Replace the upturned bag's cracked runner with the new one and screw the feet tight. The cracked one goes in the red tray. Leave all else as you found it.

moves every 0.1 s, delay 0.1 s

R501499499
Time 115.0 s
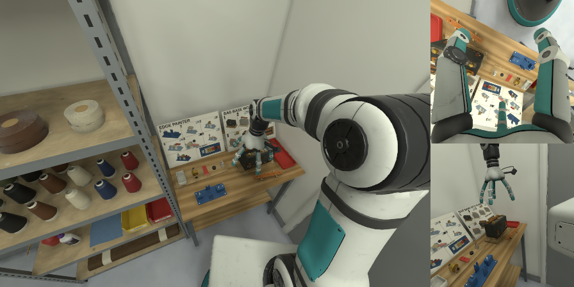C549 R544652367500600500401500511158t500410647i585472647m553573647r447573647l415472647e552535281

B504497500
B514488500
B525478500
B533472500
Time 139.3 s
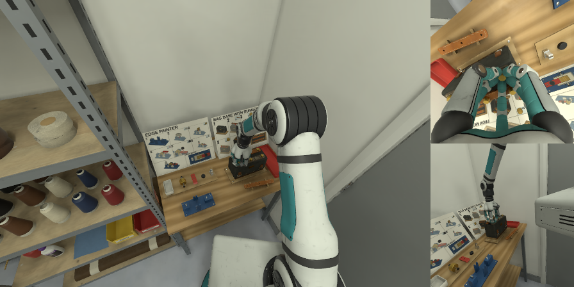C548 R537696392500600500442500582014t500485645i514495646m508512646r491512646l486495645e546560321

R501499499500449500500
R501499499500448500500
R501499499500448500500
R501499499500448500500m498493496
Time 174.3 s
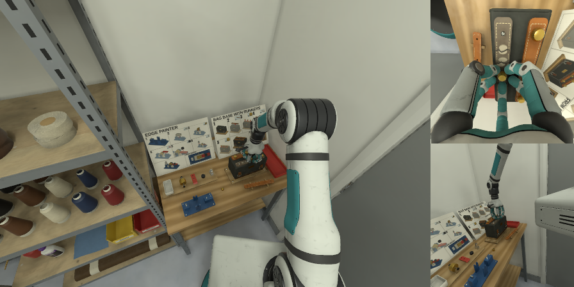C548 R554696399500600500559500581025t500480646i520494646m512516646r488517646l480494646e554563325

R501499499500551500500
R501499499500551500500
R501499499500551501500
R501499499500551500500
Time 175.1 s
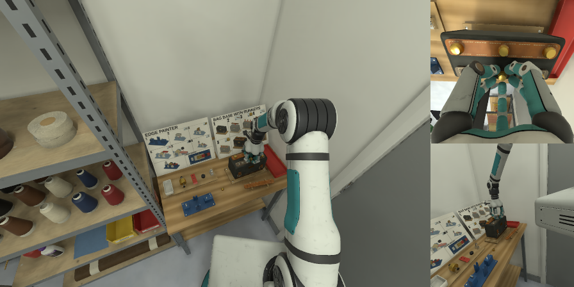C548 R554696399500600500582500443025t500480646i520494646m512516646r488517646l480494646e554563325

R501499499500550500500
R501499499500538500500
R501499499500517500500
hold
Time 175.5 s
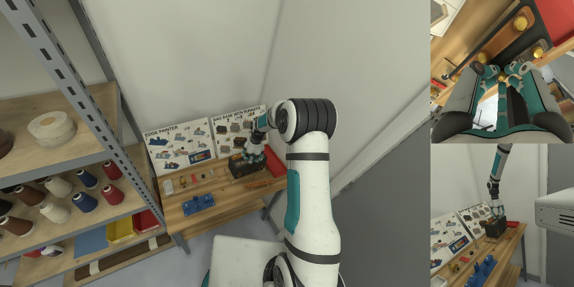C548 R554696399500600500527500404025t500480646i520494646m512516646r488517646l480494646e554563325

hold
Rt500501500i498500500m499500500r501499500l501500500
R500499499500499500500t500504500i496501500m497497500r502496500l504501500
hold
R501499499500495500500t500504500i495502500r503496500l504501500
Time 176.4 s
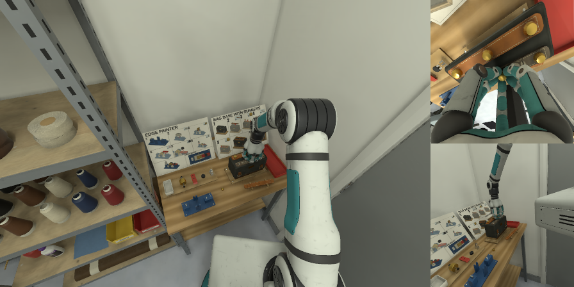C548 R554696399500600500555500417015t500484647i515495647m509513646r490512647l485495647e554563325

R501499499500448501500m497496497r504496497
R501498499500448500500i494501497l504502498
R501498499501448500500
R501498499500448500500
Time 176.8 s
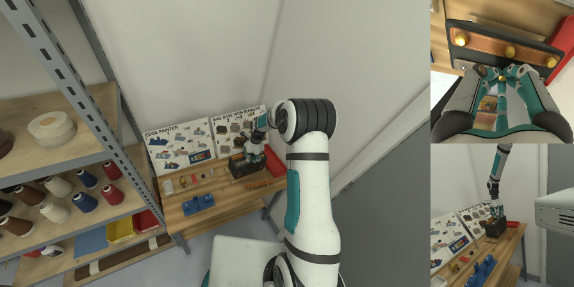C548 R554696399500600500598500480014t500485646i514496645m509512645r491512646l486495645e554563325

R501498499500448500500
R501499499500448500500
R501498499500449500500
R501498499500449500500
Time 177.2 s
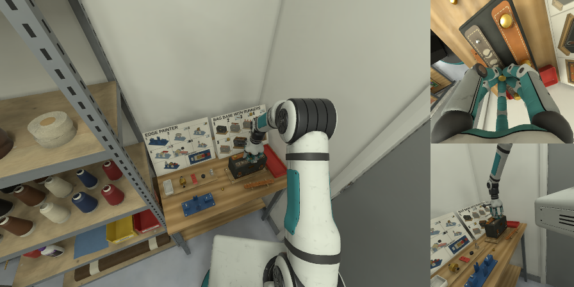C548 R554696399500600500584500555014t500485646i514495646m508512645r491512646l486495645e554563325

R501499499500448501500
R501499499500448500500
R501499498500448500500
R501499499500448500500
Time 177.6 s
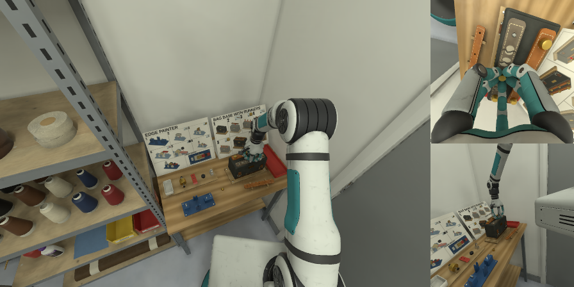C548 R554696399500600500521500598014t500485646i514495646m509512645r491512646l486495645e554563325

R501499499500452500500
R501499499500463500500
R501498499500475500500
R501499498500488500500
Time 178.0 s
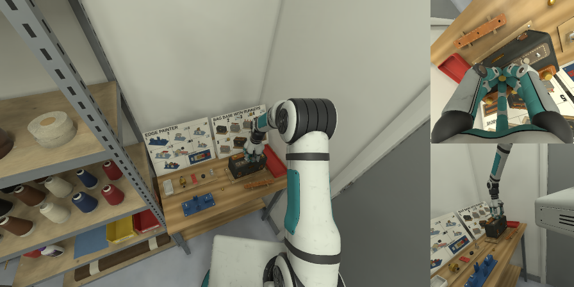C548 R554696399500600500454500589014t500485646i514495646m509512645r491512646l486495645e554563325

hold
R501499499
hold
R501498499
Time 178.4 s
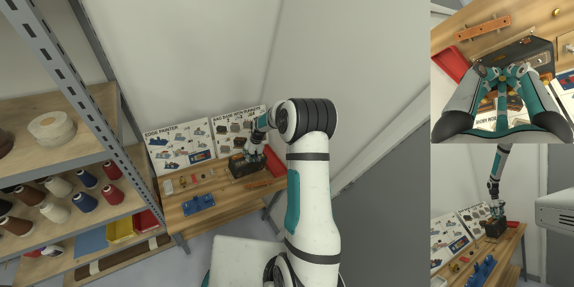C548 R554696399500600500444500583014t500485646i514495646m509512645r491512646l486495645e554563325

R500494499
R499489497
R497484494
R491482488500501500500
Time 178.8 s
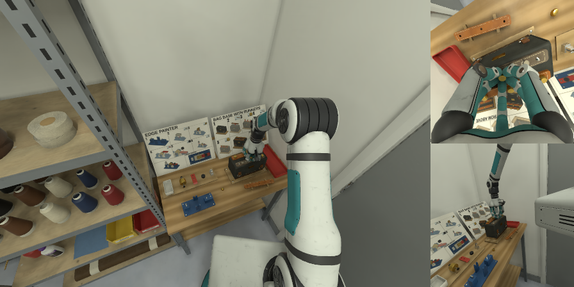C548 R554693399500600500445500583014t500485646i514495646m509512645r491512646l486495645e554562323

R481486476500503500500
R472492466500505500500
R468496461500506500500
R467498461500507501500i495501498m498495498
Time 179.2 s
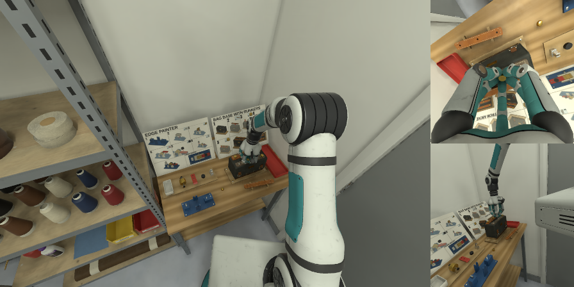C548 R546688389500600500448500586014t500485646i514495646m509512645r491512646l486495645e550554316

R468499461500507501500
R469503461499506500500
R471512463499506500500
R475524470500505501500
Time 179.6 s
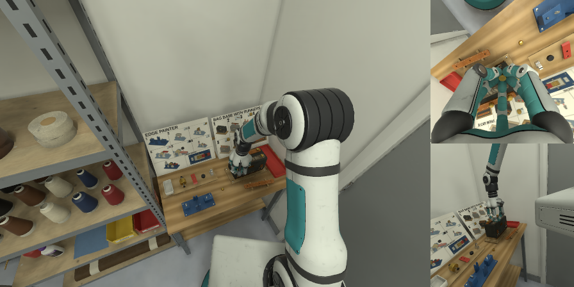C548 R532688373500600500457500590014t500485646i514495646m509512646r491512646l486495645e544548308

R485537482500503501500
R495546492
R500550497
R500550498
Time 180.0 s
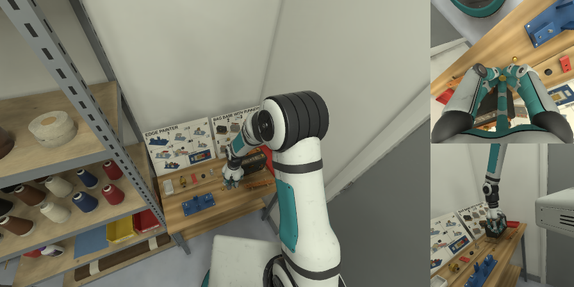C548 R524704365500600500462500592014t500485646i514495646m509512646r491512646l486495645e538554314

R500548498i495502497m496496497r503495497l504500498
R501544498
R501535499
R501525499
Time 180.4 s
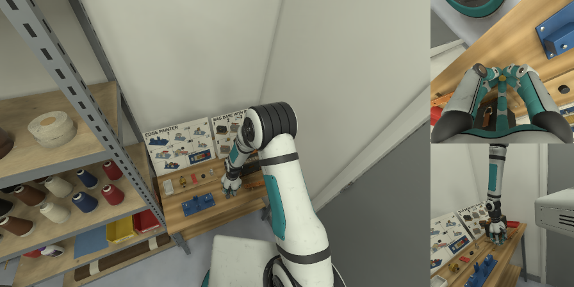C548 R524726364500600499462501592014t500485646i514495646m509512646r491512646l486495645e535569326

R501515499
R501508499
R501503499
hold
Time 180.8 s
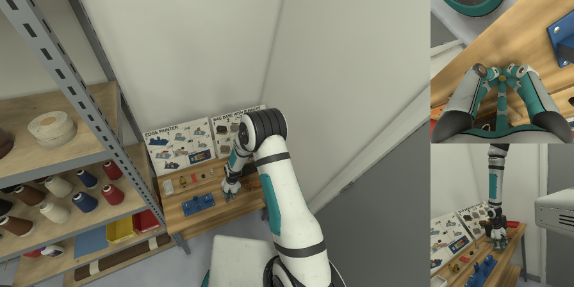C548 R524734364500600500462500592014t500485646i514495646m509512645r491512646l486495645e534575330

hold
Ri496501498m498496497r504496497l504502498
R501499499500501500500t500502499i498500499m499498499r502498499l502501499
Rt500499500i501500500m500500501r499500500l500499500
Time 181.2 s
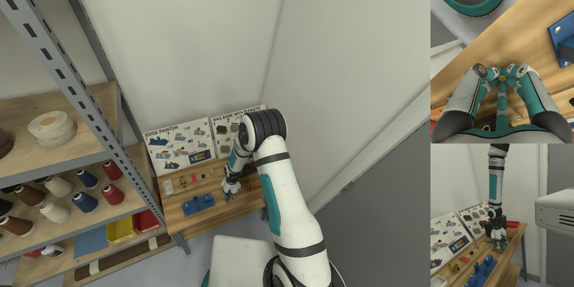C548 R524734364500600500462500592014t500485646i514495646m509512645r491512646l486495645e534575330

R500497499500501500500m500501500r499500500l499499500
R500493499t500499500r499501500
R501487499t500499500i501500500m501501500l499500500
R501477499t500498500i502499500m501502500r499502500l498500500
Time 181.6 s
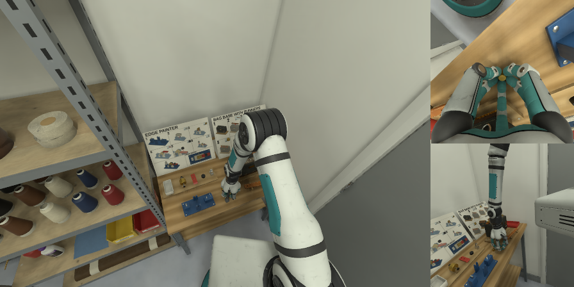C548 R524733364500600500463500593016t500484646i516495646m509513646r490513646l485494646e534575330

R501467499t500496500i504499500m502503500r498503500l496499500
R501457499t500496500i504499500m502503500r498504500
R501451499m502503501l497499501
R501450499m502502501l498500501
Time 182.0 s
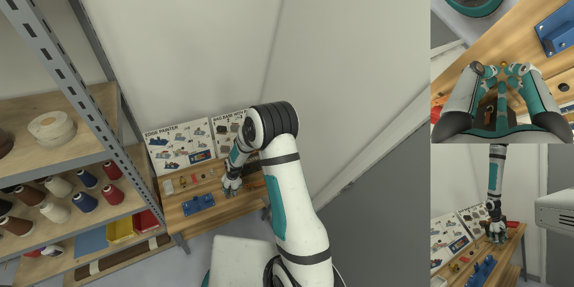C548 R524719364500600500463500593023t500480646i519494646m511516646r488515646l482493646e536564323

R501453499500502500500i501499501l498500501
R502459500500509500500t500499500
R504465502500518500500
R509470507499532500500r500501501
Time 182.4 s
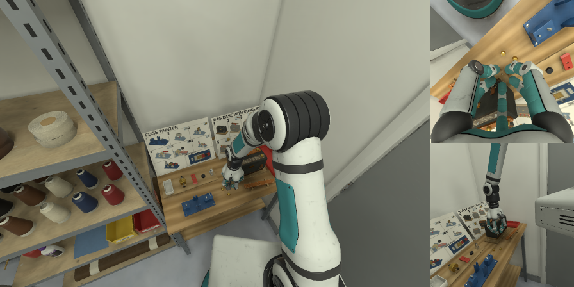C548 R524699364500600501468499595026t500479646i520493647m513517647r488517646l480493647e539551311

R515475512499545500500
R520483517500551500500
R524491519500552500500
R525496520500552500500
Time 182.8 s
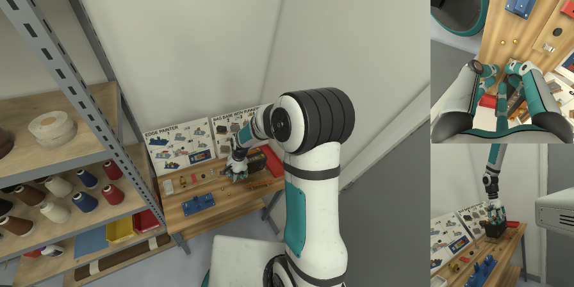C548 R530689369500600500529500596027t500478646i521493647m513517647r487518647l480493647e543547307

R525498520500553500500
R525499520500553500500
R526499520500552500500
R526499521501552499500
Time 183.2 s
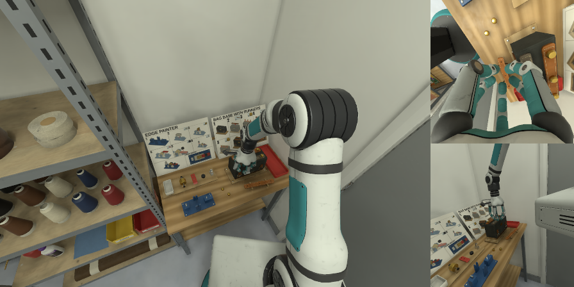C548 R540688379499600499589501546027t500478646i521493647m513517647r487518647l480493647e548549311

R525499521500553499500
R525499520500553500500
R525499520501553500500
R526499520501552499500
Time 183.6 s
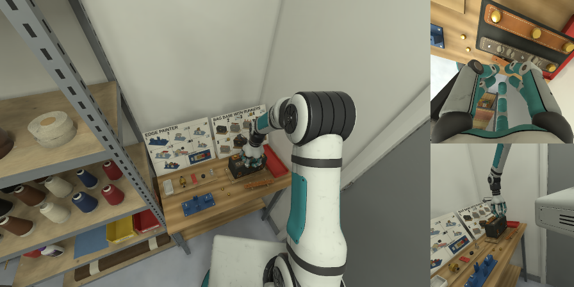C548 R551688388500600499595500468027t500478646i521493647m513517647r487518647l480493647e553554316

R526499520500552500500
R525499520500551500500
R525501520500547500500
R525504520501533499500
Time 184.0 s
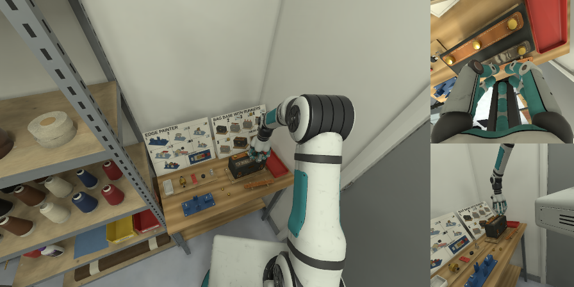C548 R562688398499600499544500410027t500478646i521493647m513517647r487518647l480493647e558559321

R523507518501519499500
R515511512500508500500
R507515505500502500500
R503513501
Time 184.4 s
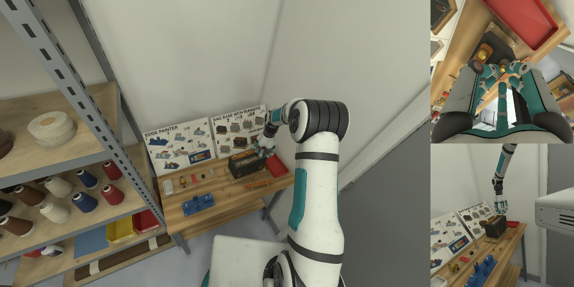C548 R571691406500600499511500401027t500478646i521493647m513517647r487518647l480493647e562565326

R501508499
R500503499
hold
hold
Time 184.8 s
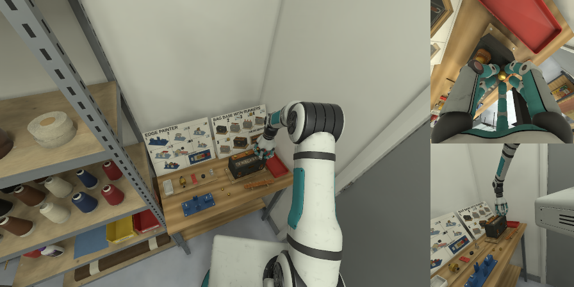C548 R571696406500600500511500401027t500478646i521493647m513517647r487518647l480493647e562568328

R501500498t500501501i498501500m499499500r501498500l502501500
R501500498500499500500t500504501i495502500m497496500r503495500l505502500
Ri495502500
R501499499500498500500t500506500i494502500m497496500r504495500l505502500
R501499499501495500500t500502499i497501499m499498499r502497499l503501499
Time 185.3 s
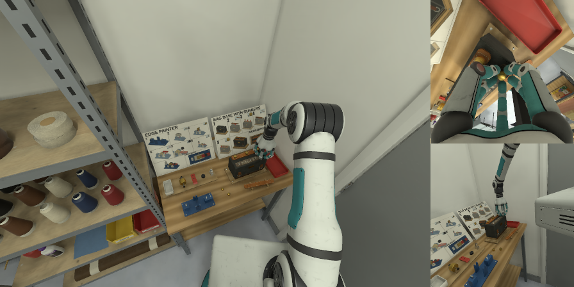C548 R571696406500600500512500401021t500481647i517494647m511515647r489515647l483495647e562568328

R501499499501489500500t500505497i493502496m496494496r505494496l507502496
R501499499500473500500m497496497r504495496
R501499499500458500500t500503499i495502497l505502497
R501499499500451500500
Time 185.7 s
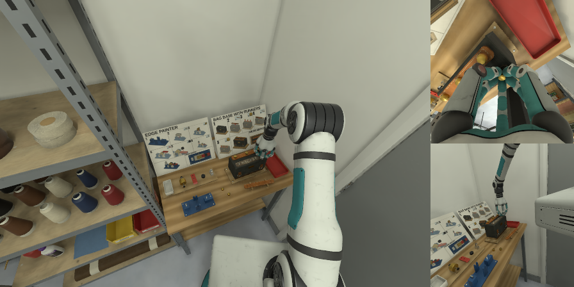C548 R571696406500600500534500406013t500485646i514496646m508511645r491512646l486495646e562568328

R501499499500449500500t500503499i494501497m498496499r504495497l506503497
R501499499500448500500t500504498i493501497m497496498r505494497
R501499499500448500500
R501499499500449500500r504494496l507504496
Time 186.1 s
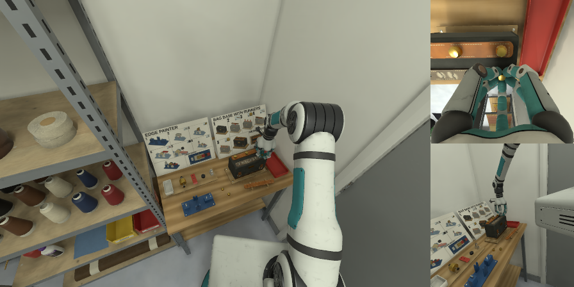C548 R571696406500600500589500455013t500485646i514496646m508511645r491512646l486495646e562568328

R501499498500449500500m498496498
R501499498500448500500
R501499498499448500500
R501499499499449500500
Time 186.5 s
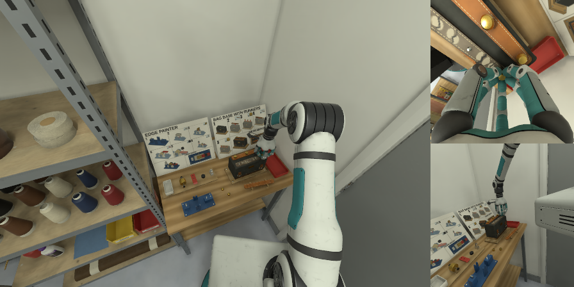C548 R571696406500600501595500531012t500485646i514496646m508511645r492511646l486495646e562568328

R501500499500449500500
R501500498500449500500i492501496r504496497l505503497
R501499498500449500500
R501500498500448500500
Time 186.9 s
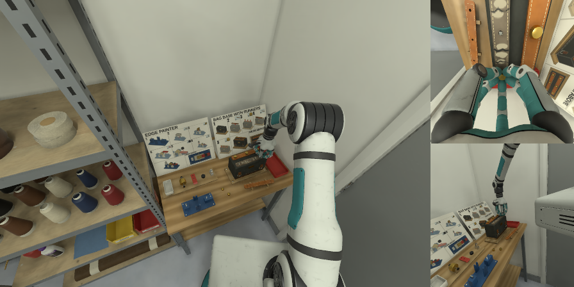C548 R571696406500600500546500589012t500485646i514496646m508511645r492511646l487496646e562568328

R501500498500448500500m497496497r503495497l505502497
R501500499500449500500
R501500499500449500500
R501499498500449500500
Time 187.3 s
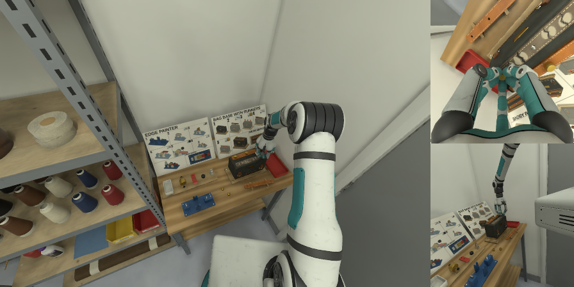C548 R571696406500600500471500596012t500485646i514496646m508511645r492511646l486496645e562568328

R501500499500449500500
R501500499500448500500
R501499499500448500500
R502500499500449500500
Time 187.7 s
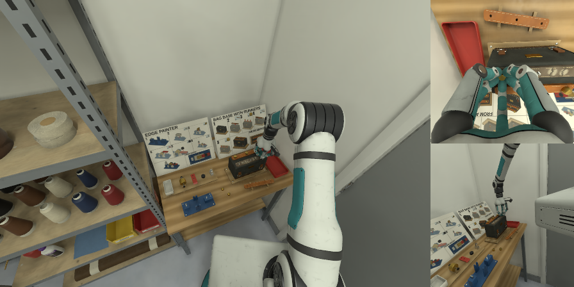C548 R571696406500600500412500547012t500485646i513496646m508511645r492511646l486496645e562568328

R502500499500449500500
R501500499500449500500
R501500499500449500500
R501500499501448500500
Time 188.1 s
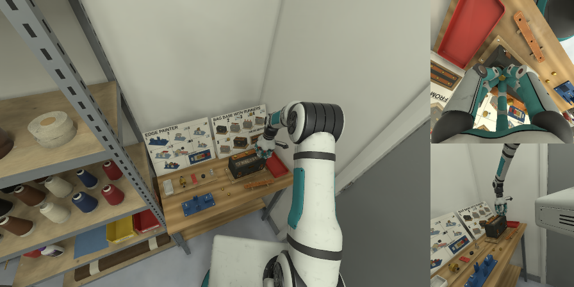C548 R571696406500600500404500472012t500486646i513496646m508511645r492511646l486496645e562568328

R501500499501448500500
R501500499500449500500
R501500499500462500500
R501500499500483500500
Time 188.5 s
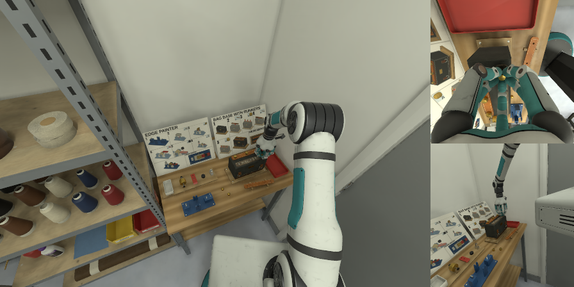C548 R571696406500600500451500413012t500485646i513496646m508511645r492511646l486496646e562568328

hold
hold
Ri495500497m498497498r503497498l504501498
R501500499501502500500t500501499i498500499m499499499r501499499l501500499
R501500499501508500500t500499500i501500500m500501500r500501500l499500500
